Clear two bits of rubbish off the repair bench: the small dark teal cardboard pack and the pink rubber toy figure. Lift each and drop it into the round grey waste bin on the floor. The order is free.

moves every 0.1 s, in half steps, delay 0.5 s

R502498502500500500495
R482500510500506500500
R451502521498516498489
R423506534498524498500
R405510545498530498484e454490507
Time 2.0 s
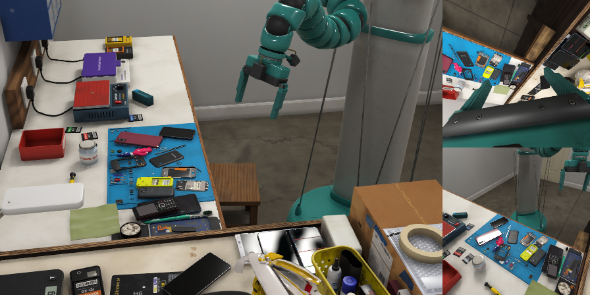C532 R525674567476595481573505431110e566634622

R399512551498534498500e450488507
R401514553498534498495e446490509
R402512555498534500500e444494511
R406516562498534500494e446496517
R408520566496534500500e445496521
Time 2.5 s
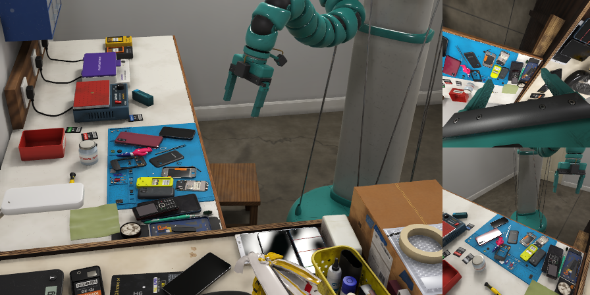C532 R510675574475595484560503420094e558633624

R412520570496536500495e445498527
R418524576496536500500e447502529
R424528580496534502495e455504533
R432532586498534504500
R442536590498534502494
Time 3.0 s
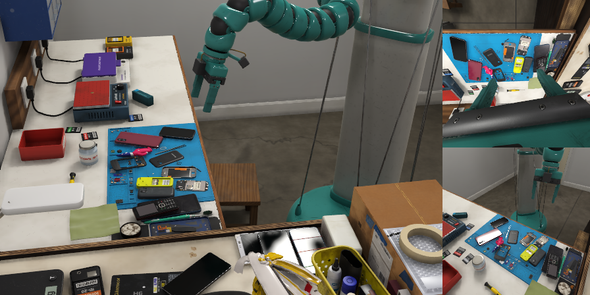C532 R486680587473596491536501407083e547631626

R456532577498528502500e469528541
R472520557498518502500e473544545
R487512540498512504500e471560547
R491516536500510502500e469558549
R493518536500510500500e469546547
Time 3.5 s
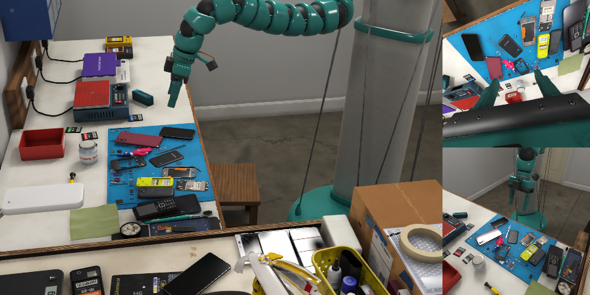C532 R463689611471596498501498400067e532633636

R489518538498510500495e469538549
R486524558498514500500e464542569
R482532578498520502490e456550589
R478538591500524502500e455552597
R475540599500524500497e457548599
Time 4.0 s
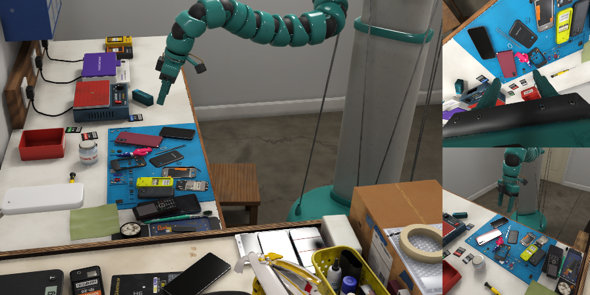C532 R457694623469595501488497401067e524645649

R473538605498524500500e457546601
R473536607498526502500e462548593
R473534609498526502500e470540581
R473532609500524502500
R473530611502524502500e488526568
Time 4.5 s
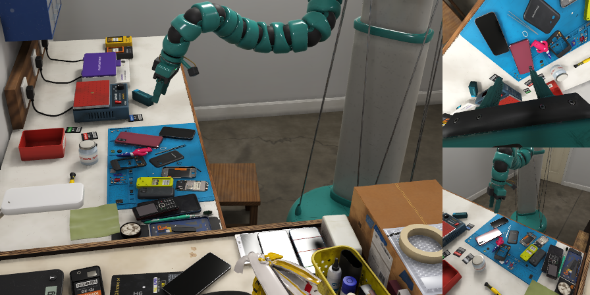C532 R452702640468595505472496404055e516655666

R473526609500522502500e486522564
R471522607500522502500e490516558
R473520605502522504500
R478518591504518504500
R484514574504514502500e493512526
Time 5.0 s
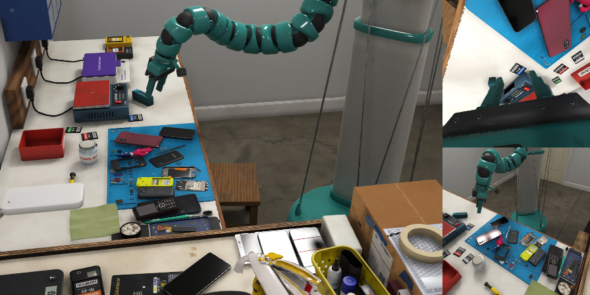C532 R445712669468594512451495413055e508666690

R491508546502508502500e492516518
R497500520
R502498504
hold
R502498500
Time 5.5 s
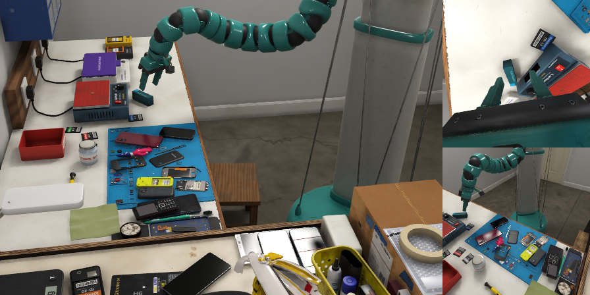C532 R437719696470593520436495424055e506670705

hold
hold
R504496500
hold
R504496500
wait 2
R496524514
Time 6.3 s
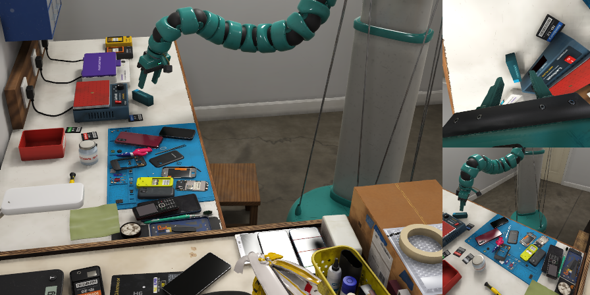C532 R436719700469593521434495425055e505672707

R487550524
R483564528
R481564524
R486554518
R492536510500500502500
R496516504
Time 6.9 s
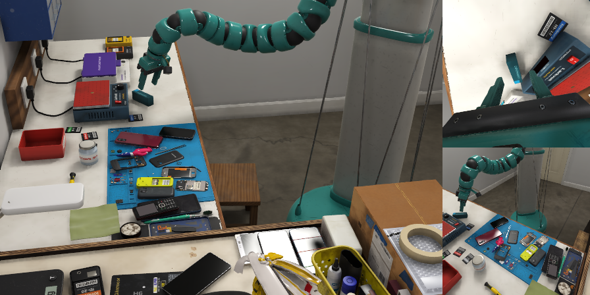C532 R435725702470593521434495425055e505674708

hold
hold
hold
R502498502500500500460
R502498500500500500460
